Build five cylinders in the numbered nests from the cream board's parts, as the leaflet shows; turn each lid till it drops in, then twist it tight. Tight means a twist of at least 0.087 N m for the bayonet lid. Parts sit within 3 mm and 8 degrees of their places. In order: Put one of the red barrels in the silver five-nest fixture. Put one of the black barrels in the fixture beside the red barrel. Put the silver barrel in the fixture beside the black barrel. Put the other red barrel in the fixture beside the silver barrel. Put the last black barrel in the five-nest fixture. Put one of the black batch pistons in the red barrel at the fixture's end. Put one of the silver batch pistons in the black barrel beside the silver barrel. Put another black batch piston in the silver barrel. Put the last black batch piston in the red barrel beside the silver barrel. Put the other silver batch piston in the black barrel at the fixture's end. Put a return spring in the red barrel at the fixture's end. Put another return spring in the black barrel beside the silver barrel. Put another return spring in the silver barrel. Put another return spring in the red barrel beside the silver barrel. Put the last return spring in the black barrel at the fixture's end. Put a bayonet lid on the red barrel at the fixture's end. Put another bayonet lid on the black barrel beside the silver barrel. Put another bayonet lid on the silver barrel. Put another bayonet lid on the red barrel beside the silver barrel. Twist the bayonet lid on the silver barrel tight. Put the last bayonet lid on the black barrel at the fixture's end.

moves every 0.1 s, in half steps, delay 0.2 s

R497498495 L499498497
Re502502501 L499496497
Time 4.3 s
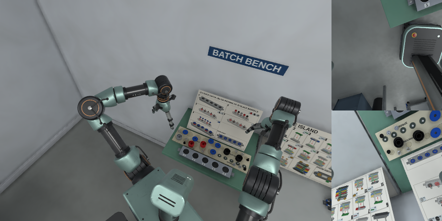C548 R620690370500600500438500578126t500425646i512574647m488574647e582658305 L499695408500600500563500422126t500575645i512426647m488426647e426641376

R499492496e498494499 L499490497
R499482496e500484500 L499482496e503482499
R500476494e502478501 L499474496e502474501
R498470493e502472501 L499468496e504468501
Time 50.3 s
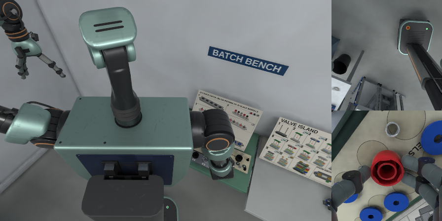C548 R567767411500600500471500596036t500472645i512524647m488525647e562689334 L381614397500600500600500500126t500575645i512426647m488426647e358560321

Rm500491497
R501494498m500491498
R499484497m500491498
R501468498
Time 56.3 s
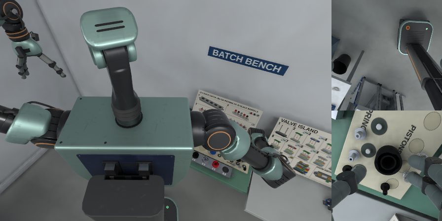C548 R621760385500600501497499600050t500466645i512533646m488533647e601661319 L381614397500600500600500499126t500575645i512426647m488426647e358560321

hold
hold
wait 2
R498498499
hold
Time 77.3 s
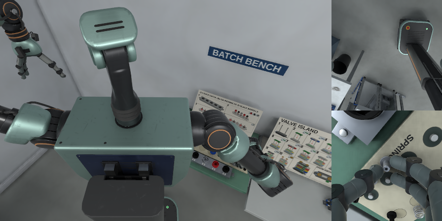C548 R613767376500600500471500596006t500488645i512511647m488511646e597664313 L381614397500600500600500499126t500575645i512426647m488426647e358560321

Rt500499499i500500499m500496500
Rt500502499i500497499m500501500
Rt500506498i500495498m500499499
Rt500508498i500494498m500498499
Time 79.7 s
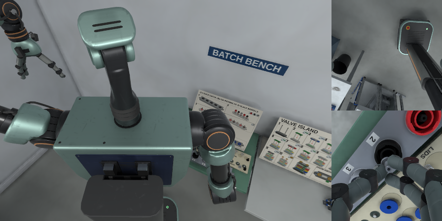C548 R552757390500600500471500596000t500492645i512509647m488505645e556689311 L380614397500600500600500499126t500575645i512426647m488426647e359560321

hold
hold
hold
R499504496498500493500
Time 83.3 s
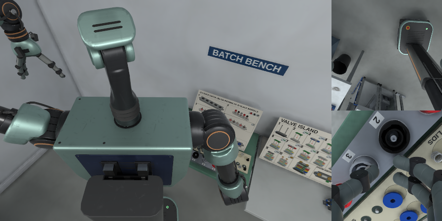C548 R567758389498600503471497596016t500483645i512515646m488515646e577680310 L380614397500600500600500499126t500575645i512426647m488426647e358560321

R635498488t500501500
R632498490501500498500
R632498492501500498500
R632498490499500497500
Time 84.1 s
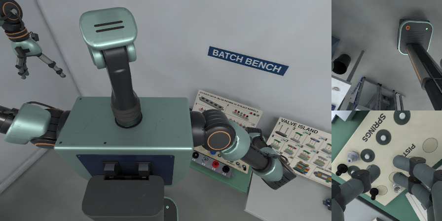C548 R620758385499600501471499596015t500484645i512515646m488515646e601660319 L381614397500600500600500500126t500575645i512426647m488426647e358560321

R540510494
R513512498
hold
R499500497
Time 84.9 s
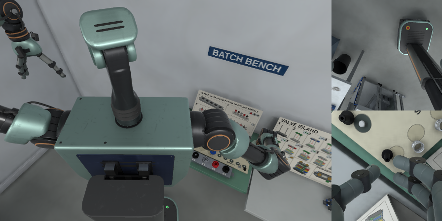C548 R637761384500600500471500596015t500484645i512515646m488515646e601662326 L381614397500600500600500499126t500575645i512426647m488426647e358560321

R498520499
R501526498
R498524499
R498514499
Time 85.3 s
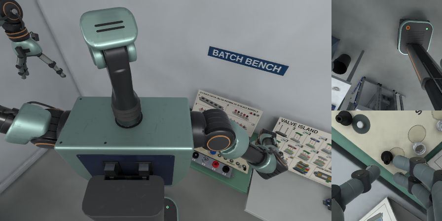C548 R637764384500600500471500596015t500484645i512515646m488515646e598665329 L381614397500600500600500499126t500575645i512426647m488426647e358560321

hold
R499500497
hold
hold
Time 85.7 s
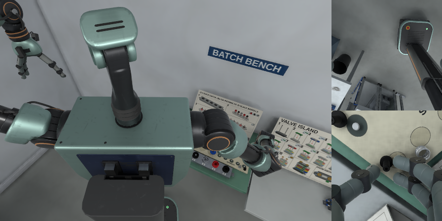C548 R637767384500600500471500596015t500484645i512515646m488515646e597666330 L381614397500600500600500499126t500575645i512426647m488426647e358560321

Rt500504500i500496500m500496500
Rt500505500
Rt500505500i500496500m500495500
Rt500505500i500495500m500495500
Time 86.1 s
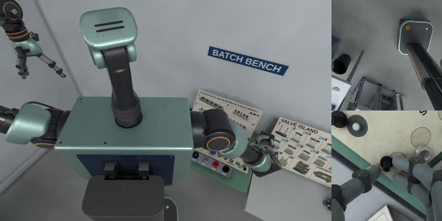C548 R637768384500600500471500596010t500486645i512513646m488513646e597667330 L381614397500600500600500499126t500575645i512426647m488426647e358560321

Rt500505500m500495500
Rt500505500i500495500m500495500
Rt500501500i500499500m500499500
Rt500504498i500496498m500499499
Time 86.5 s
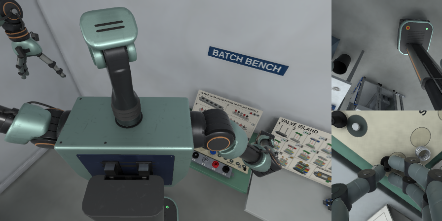C548 R637767384500600500471500596000t500491646i512510647m488507647e597666330 L381614397500600500600500499126t500575645i512426647m488426647e358560321

R501496498t500505497i500495497m500498498
R501488498t500506497i500494497m500497498
R501474498m500497499
R499456497i500493498
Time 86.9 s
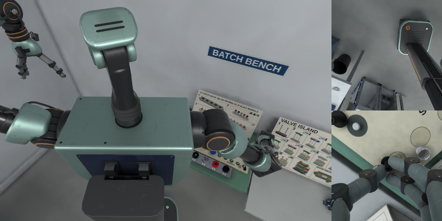C548 R637766385500600500471500596000t500492645i512510647m488505645e598666330 L381614397500600500600500499126t500575645i512426647m488426647e358560321

R491446497m500499500
R468458495
R438478496
R406492496
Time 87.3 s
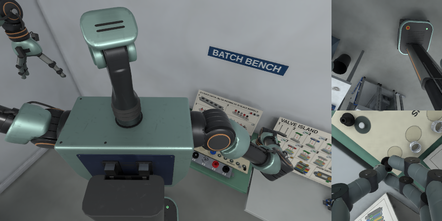C548 R636758384500600500471500596000t500492645i512510647m488504645e602660325 L381614397500600500600500499126t500575645i512426647m488426647e358560321

R384498495
R374500493
R369498494
R371498495
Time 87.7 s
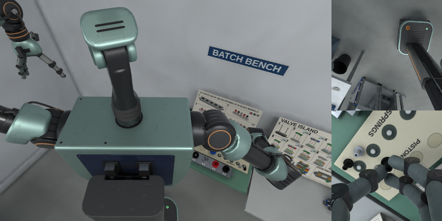C548 R611757384500600500471500596000t500492645i512510647m488504645e602659315 L381614397500600500600500499126t500575645i512426647m488426647e359560321

R373500495
R374500493
R379498495
R402500497
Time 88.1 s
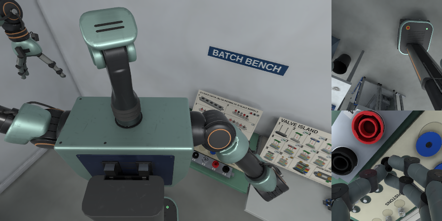C548 R584757383500600501472500596000t500492645i512510647m488504645e590670308 L381614397500600500600500499126t500575645i512426647m488426647e359560321

R429502497
R463504498
R486508497
hold
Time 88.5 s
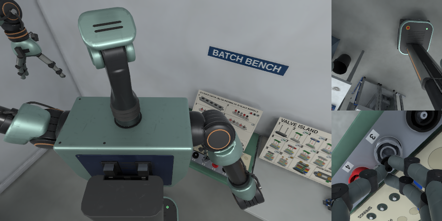C548 R568757382500600501472499596000t500492645i512510647m488504645e577678306 L380614397500600500600500499126t500575645i512426647m488426647e359560321

hold
R501500498
hold
R501500498498500499500
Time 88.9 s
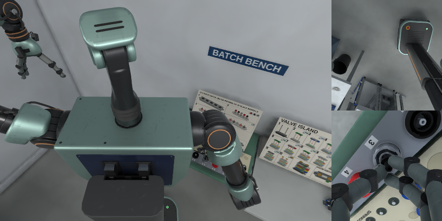C548 R567758382500600500472500596000t500492645i512510647m488504645e575680305 L381614397500600500600500499126t500575645i512426647m488426647e359560321

R501504498496500499500
R503508499495500496500
R500508500494500494500
R497508501492500491500
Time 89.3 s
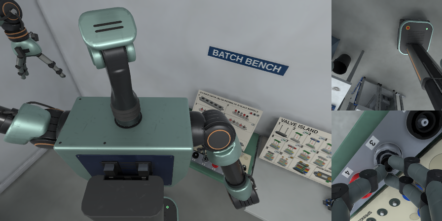C548 R567759382501600498472502596000t500492645i512510647m488504645e573681307 L381614397500600500600500499126t500575645i512426647m488426647e358560321

R495506503494500494500t500504499i500492497
R494502504
R500502500503500503500
R504502495508500509500
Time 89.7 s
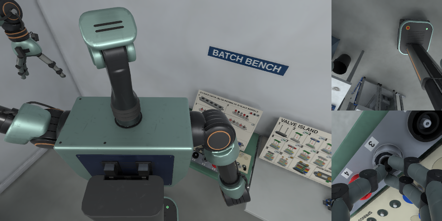C548 R567761383505600494472507596000t500492646i512510647m488504645e568684309 L380614397500600500600500499126t500575645i512426647m488426647e358560321

R507502492513500513500
R506502494515500513500
R504500495509500510500
hold
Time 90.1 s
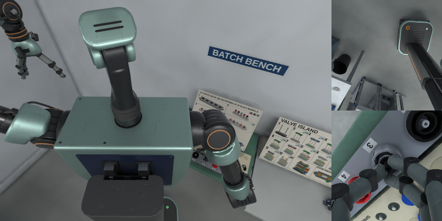C548 R567761382498600501472498596000t500492646i512509647m488504645e574680306 L381614397500600500600500499126t500575645i512426647m488426647e358560321

hold
hold
hold
Rt500503499i500495498
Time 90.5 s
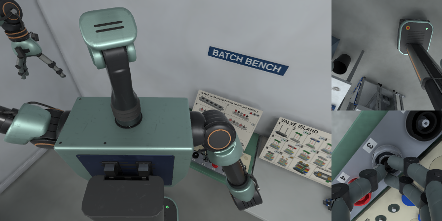C548 R567761382496600503472496596000t500492646i512509647m488504645e575679305 L381614397500600500600500499126t500575645i512426647m488426647e358560321

Rt500501499i500498499
Rt500499500i500501500m500501500
Rt500498500i500502500m500503500
Rt500497500i500503500m500504500
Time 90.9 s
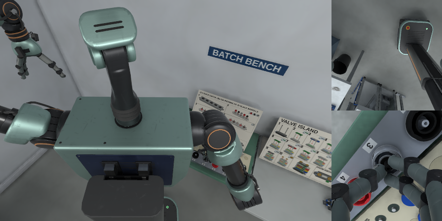C548 R567761382496600503472496596000t500491646i512510647m488504645e575679305 L381614397500600500600500499126t500575645i512426647m488426647e358560321

Rt500496500i500504500m500505500
Rt500493500i500505500m500508501
Rt500495500i500503500
Rt500496500m500506502
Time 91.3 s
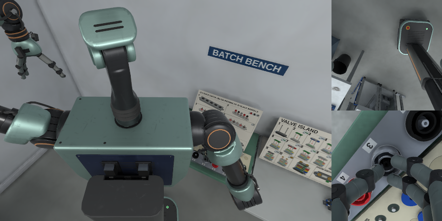C548 R567761382496600503472496596008t500487646i512514647m488509645e575679305 L381614397500600500600500499126t500575645i512426647m488426647e359560321

Rt500496500m500503501
hold
R503492497t500497500m500501500
R505484497
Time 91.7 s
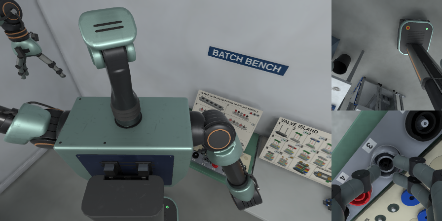C548 R567761382496600503472496596015t500483645i512516647m488515646e575679305 L381614397500600500600500499126t500575645i512426647m488426647e358560321

R521484494500502500500t500500501
R542490489500506500500t500502500
R572494480498510499500
R600498473498512499500
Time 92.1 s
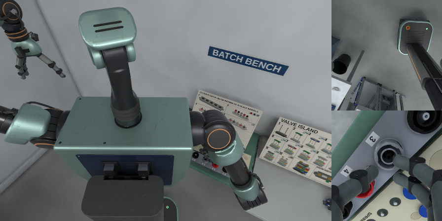C548 R570759382496600503473496596017t500482646i512516647m488515646e579677305 L380614397500600500600500499126t500575645i512426647m488426647e358560321

R616500469498514499500
R620500471499514497500
R620498471499516497500
R615496471499514497500
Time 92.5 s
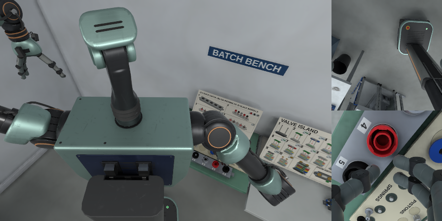C548 R592759376497600501482498598015t500483645i512516647m488515646e595663306 L381614397500600500600500499126t500575645i512426647m488426647e358560321

R613496471499514497500
R609498471499514497500
R585504478499510497500
R558508484499508497500
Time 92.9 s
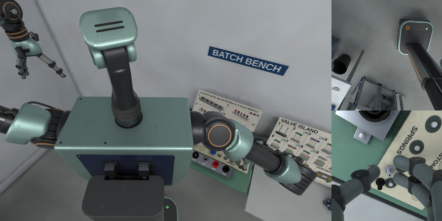C548 R617758370499600501492499600015t500483645i512516647m488515646e607648310 L381614397500600500600500499126t500575645i512426647m488426647e358560321

R531510489
R510510495
R501508498
R498502499
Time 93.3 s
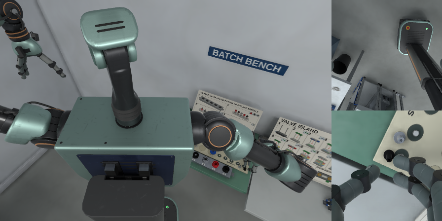C548 R628761367500600500497500600015t500483645i512516647m488515646e607649312 L381614397500600500600500499126t500575645i512426647m488426647e358560321

hold
hold
R501502503
R503510505
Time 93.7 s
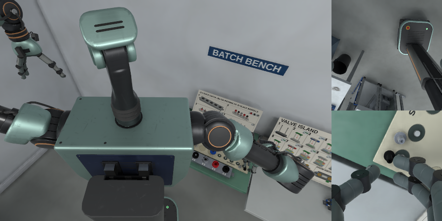C548 R628761367500600500497500600015t500483645i512516647m488515646e607650312 L381614397500600500600500499126t500575645i512426647m488426647e358560321

R501520504
R500526500
R498522499
R498514499
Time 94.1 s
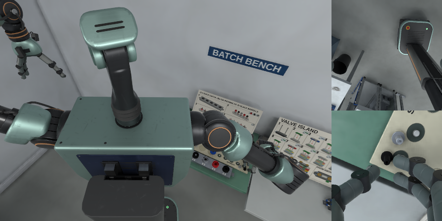C548 R628764368500600500497500600015t500483645i512516647m488515646e605654312 L381614397500600500600500499126t500575645i512426647m488426647e359560321

R499506497
hold
hold
hold
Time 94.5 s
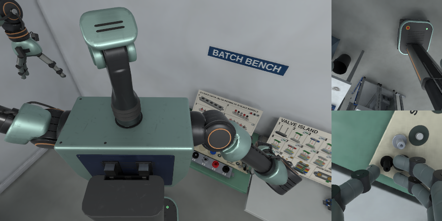C548 R628767368500600500497500600015t500483645i512516647m488515646e602658313 L381614397500600500600500499126t500575645i512426647m488426647e359560321

Rt500505500i500494499m500495500
hold
Rt500505500i500494500m500495500
Rt500505500i500496500m500495500
Rt500505500i500496500m500495500
Rt500499500i500499500m500495500
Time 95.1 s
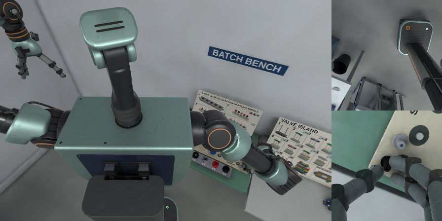C548 R628767368500600500497500600005t500489645i512510647m488510647e602658313 L381614397500600500600500499126t500575645i512426647m488426647e358560321

Rt500502499i500498499m500499499
Rt500505498i500495498m500498499
R500494500t500506497m500499498
R500486500i500495498m500498499
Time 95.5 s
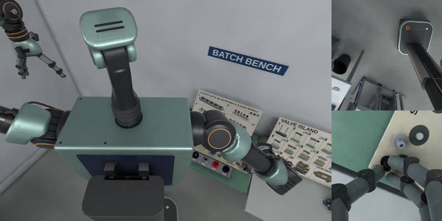C548 R628767368500600500497500600001t500490646i512509647m488506646e602658313 L381614397500600500600500499126t500575645i512426647m488426647e358560321

R501470498t500505498i500494498
R499450497t500504499
R487450500
R470466502
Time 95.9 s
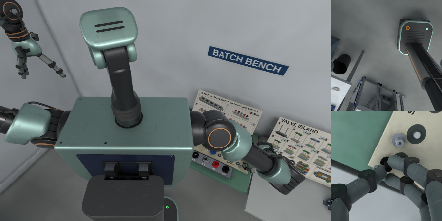C548 R628763368500600500497500600000t500492645i512509647m488504645e606651312 L381614397500600500600500499126t500575645i512426647m488426647e358560321

R443482506
R415492509
R395498511
R387498510
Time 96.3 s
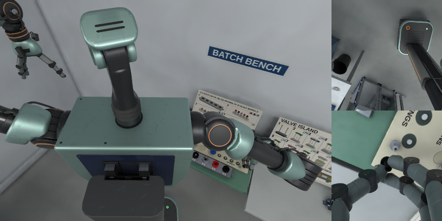C548 R619757370500600500497500600000t500492645i512510647m488504645e609645311 L381614397500600500600500499126t500575645i512426647m488426647e359560321

R386498512
R388498513
R401500511
R429500510
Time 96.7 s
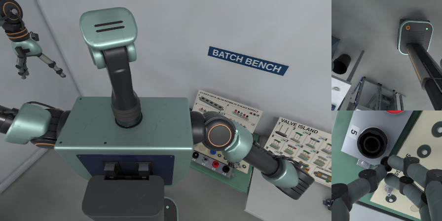C548 R596757372500600500497500600000t500492645i512510647m488504645e600657305 L381614397500600500600500499126t500575645i512426647m488426647e359560321

R458504505
R483508501
hold
R501502498
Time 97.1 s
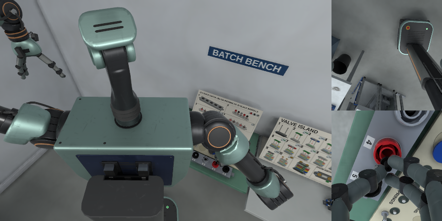C548 R582757374500600500497500600000t500492645i512510647m488504645e592666303 L380614397500600500600500499126t500575645i512426647m488426647e359560321

R501500498
hold
hold
R501504498497500497500
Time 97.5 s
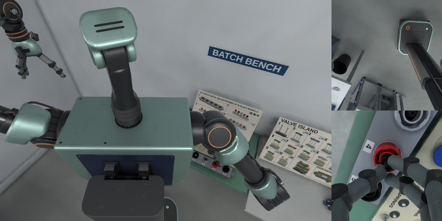C548 R582758374500600500497500600000t500492645i512510647m488504645e591666303 L381614397500600500600500499126t500575645i512426647m488426647e359560321

R501508498493500496500
R499510502489500494500
R499508504490500492500
R494504504493500496500t500503499i500493497
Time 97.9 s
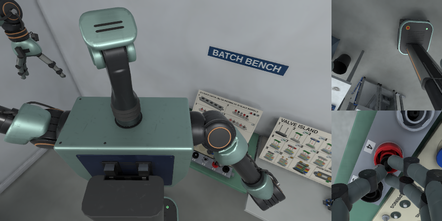C548 R582760374503600495497505600000t500492645i512510647m488504645e587670304 L381614397500600500600500499126t500575645i512426647m488426647e358560321

R495502503
R500502500506500502500
R502504494511500506500
R504504493515500511500
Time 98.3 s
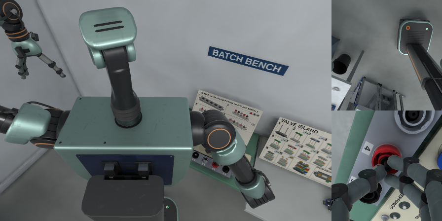C548 R581761375505600494497507600000t500491645i512509647m488504645e585673305 L381614397500600500600500499126t500575645i512426647m488426647e358560321

R505502491517500512500
R504500493512500508500
hold
hold
